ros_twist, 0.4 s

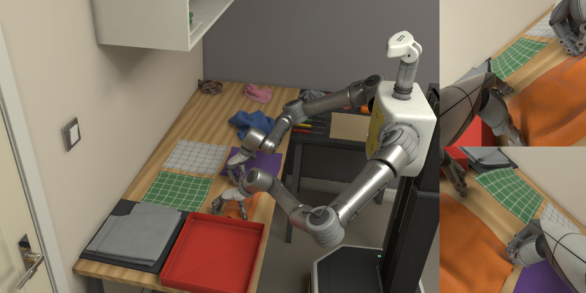R 650 -1 19, -24 1 -97, 97 0 -24, 0, tips 19 54 131, 26 59 136, 6 44 130, -11 52 132. L 659 208 15, 1 -1 -100, -98 17 -1, 104, tips 9 11 133, 24 -108 136, 6 -113 135, -12 -113 131. Base. Camera 493 1594 1195, 13 -84 -53, -99 -15 0

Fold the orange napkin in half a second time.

right_twist: {linear: {x: -0.005, y: 0.000, z: 0.000}, angular: {x: 0.00, y: 0.00, z: 0.00}}
right_gripper: {position: 0.000}
right_thumb: {thumb_x: 0.000, thumb_y: 0.000, thumb_z: 0.000}
right_index: {index_x: 0.000, index_y: 0.000, index_z: 0.000}
right_middle: {middle_x: 0.000, middle_y: 0.000, middle_z: 0.000}
right_ring: {ring_x: 0.000, ring_y: 0.000, ring_z: 0.000}
left_twist: {linear: {x: 0.004, y: -0.001, z: 0.000}, angular: {x: 0.00, y: 0.00, z: 0.00}}
left_gripper: {position: 0.101}
left_thumb: {thumb_x: 0.000, thumb_y: 0.000, thumb_z: 0.000}
left_index: {index_x: 0.000, index_y: 0.000, index_z: 0.000}
left_middle: {middle_x: 0.000, middle_y: 0.000, middle_z: 0.000}
left_ring: {ring_x: 0.000, ring_y: 0.000, ring_z: 0.000}
cmd_vel: {linear: {x: 0.000, y: 0.000}, angular: {z: 0.000}}
